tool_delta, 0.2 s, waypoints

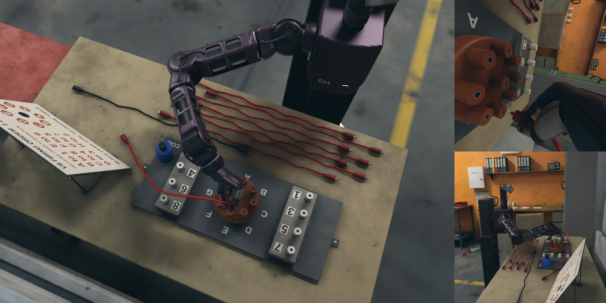R 3 1048 314, -5 62 -78, 100 3 -4, 4, tips 15 27 104, 13 51 105, 6 38 52, -9 36 47, -18 35 43. Base. Camera 1178, 0 91 41, 100 1 0

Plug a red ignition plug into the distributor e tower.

R508500506500502500496t501525489i505476489m500500500r500499500l500500500 B500500500
